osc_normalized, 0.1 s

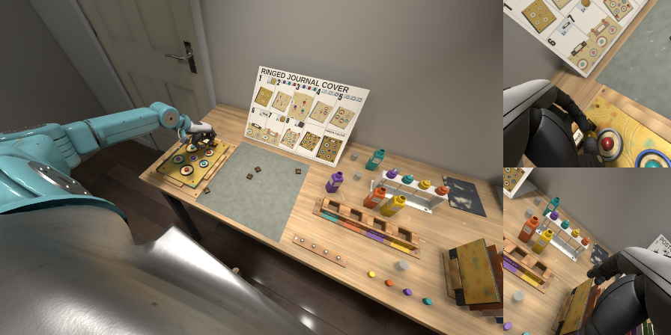R 400 -304 230, 0 0 -100, 100 0 0, 96, tips 15 -12 123, 21 106 124, 4 106 125. L 468 500 61, 0 -1 -100, -99 13 0, 3, tips 18 -33 106, 19 -58 108, 7 -45 62. Base. Head 34 51. Camera 117 43 599, 52 35 -78, 56 -83 0

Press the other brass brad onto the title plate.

[0.000, 0.000, 0.000, 0.000, 0.000, 0.000, -1.00, 0.000, 0.000, 0.000, 0.000, 0.000, 0.000, 0.000, 0.000, 0.000, 0.067, 0.118, -0.020, 0.000, 0.000, 0.000, 1.00, 0.000, 0.000, 0.000, 0.000, 0.000, 0.000, 0.000, 0.000, 0.000, 0.000, 0.000, 0.000, 0.000, 0.000]
